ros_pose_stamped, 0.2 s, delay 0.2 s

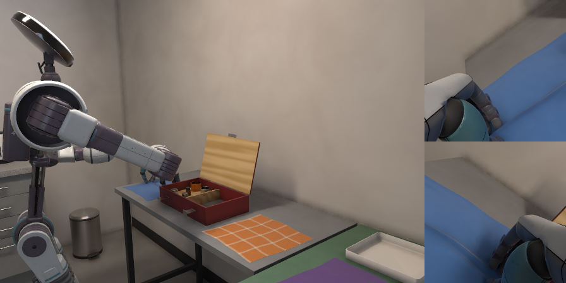R 616 320 860, 0 0 -100, 99 16 0, 16, tips 22 40 153, 29 75 154, 6 77 154. L 580 576 861, 0 1 -100, -99 -16 0, 13, tips 22 -41 153, 30 -74 154, 5 -76 154. Base. Camera -75 -1516 1493, 46 87 -18, 88 -47 -3
right_pose: {position: {x: 0.6164, y: 0.3199, z: 0.8602}, orientation: {x: -0.647, y: -0.763, z: 0.002, w: 0.001}}
right_gripper: {position: 0.0157}
right_thumb: {thumb_x: 0.0216, thumb_y: 0.0399, thumb_z: 0.1529}
right_index: {index_x: 0.0295, index_y: 0.0755, index_z: 0.1539}
right_middle: {middle_x: 0.0060, middle_y: 0.0765, middle_z: 0.1541}
left_pose: {position: {x: 0.5796, y: 0.5758, z: 0.8605}, orientation: {x: -0.761, y: 0.649, z: 0.003, w: 0.001}}
left_gripper: {position: 0.0134}
left_thumb: {thumb_x: 0.0217, thumb_y: -0.0410, thumb_z: 0.1528}
left_index: {index_x: 0.0298, index_y: -0.0741, index_z: 0.1543}
left_middle: {middle_x: 0.0055, middle_y: -0.0756, middle_z: 0.1543}
base: {forward: 0.0000, left: 0.0000, turn_left: 0.000}

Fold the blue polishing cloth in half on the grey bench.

right_pose: {position: {x: 0.6179, y: 0.3192, z: 0.8576}, orientation: {x: -0.647, y: -0.763, z: 0.004, w: 0.000}}
right_gripper: {position: 0.0000}
right_thumb: {thumb_x: 0.0236, thumb_y: 0.0583, thumb_z: 0.1469}
right_index: {index_x: 0.0295, index_y: 0.0627, index_z: 0.1499}
right_middle: {middle_x: 0.0060, middle_y: 0.0704, middle_z: 0.1517}
left_pose: {position: {x: 0.5802, y: 0.5762, z: 0.8573}, orientation: {x: -0.761, y: 0.649, z: 0.003, w: 0.001}}
left_gripper: {position: 0.0000}
left_thumb: {thumb_x: 0.0229, thumb_y: -0.0547, thumb_z: 0.1491}
left_index: {index_x: 0.0298, index_y: -0.0643, index_z: 0.1506}
left_middle: {middle_x: 0.0064, middle_y: -0.0699, middle_z: 0.1524}
base: {forward: 0.0002, left: 0.0001, turn_left: 0.000}
